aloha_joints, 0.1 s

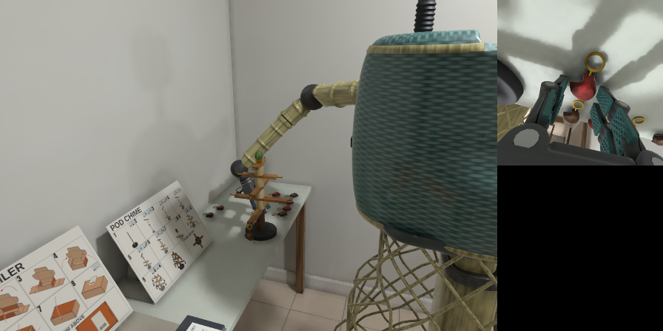R joints 82 42 51 73 112 74 18, 672 -422 29, -50 -3 -86, 8 -100 -1, 47. Torso joints 813. Base. Camera 49 1016 803, 41 -85 -33, -91 -42 -4
[1.432, 0.739, 0.882, 1.271, 1.951, 1.285, 0.311, 0.42, 0.813, 0.000, 0.000, 0.000]

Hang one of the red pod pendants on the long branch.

[1.432, 0.739, 0.882, 1.269, 1.952, 1.286, 0.308, 0.32, 0.813, 0.000, 0.000, 0.000]
